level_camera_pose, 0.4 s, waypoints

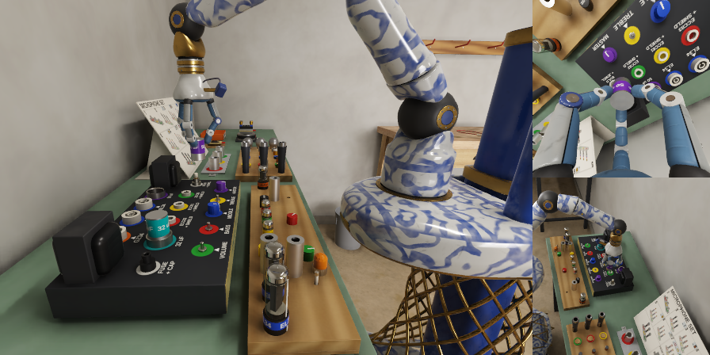R -168 124 656, 2 100 1, -91 2 -41, 31, tips 0 -22 147, 21 12 146, -20 12 147. Base. Camera 318, 0 32 95, 100 -1 0
R458531414502600501409502459031t500500500i500500500m500500500 B500500500

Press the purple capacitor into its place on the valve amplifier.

R436536404501600501415501448017t500503499i497499499m504497498 B501500499
